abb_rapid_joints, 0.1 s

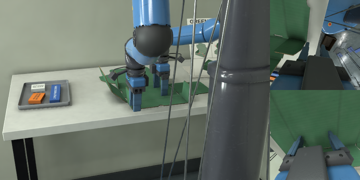R joints -35 15 61 0 -76 -55, 427 29 15, 0 0 -100, 100 0 0, 88. L joints -8 -30 108 0 -75 -82, 242 194 36, 6 0 -100, -100 -1 -6, 40. Torso joints 827. Base. Camera -843 494 537, 90 -25 -36, -27 -96 0
T_ROB_R: MoveAbsJ [-35.1,14.9,60.9,-0.1,-76.1,-55.1], vmax, fine, tool0;
T_ROB_R: g_MoveTo 88.3;
T_ROB_L: MoveAbsJ [-7.7,-30.1,108.4,-0.4,-75.2,-81.9], vmax, fine, tool0;
T_ROB_L: g_MoveTo 39.9;
Set_torso [827.1];
Set_base [0.0,0.0,0.0];

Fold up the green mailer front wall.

T_ROB_R: MoveAbsJ [-35.1,15.8,57.1,-0.1,-73.3,-55.0], vmax, fine, tool0;
T_ROB_R: g_MoveTo 88.1;
T_ROB_L: MoveAbsJ [-6.2,-27.9,111.2,-0.2,-80.2,-83.1], vmax, fine, tool0;
Set_torso [826.0];
Set_base [-0.1,0.0,0.0];
